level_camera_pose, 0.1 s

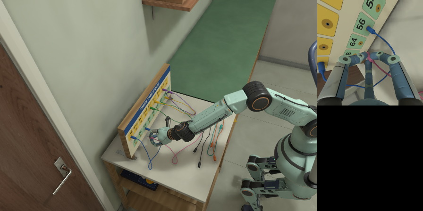R -97 1094 770, -67 66 35, 59 75 -29, 10, tips 0 -15 147, 11 2 144, -12 2 144. Base. Camera 1198, -4 73 68, 100 6 0
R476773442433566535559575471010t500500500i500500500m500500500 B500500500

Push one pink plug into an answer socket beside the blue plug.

R470775445432566533559576471000t500501500i486498493m515498493
